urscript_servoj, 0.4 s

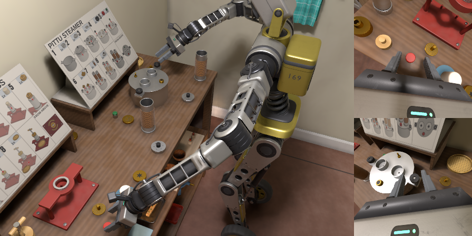R joints 76 42 -89 106 -135 38 42, 548 -48 155, 62 53 -58, 65 -76 0, 42. L joints 62 95 -102 63 -30 20 -49, 353 736 50, 62 23 -75, 35 -94 0, 58. Torso joints 457. Base. Camera -80 1208 1051, 29 -68 -68, -92 -40 1
servoj([1.3297, 0.7368, -1.5514, 1.8536, -2.3591, 0.6564, 0.7249]) # right
rq_move(157) # right
servoj([1.0893, 1.6537, -1.7832, 1.1064, -0.5288, 0.3467, -0.8513]) # left
rq_move(120) # left
set_torso([0.457])
set_base([0.000, 0.000, 0.0000])

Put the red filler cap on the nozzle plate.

servoj([1.0914, 1.5758, -1.8608, 1.0006, -0.2793, 0.3469, -1.0554]) # left
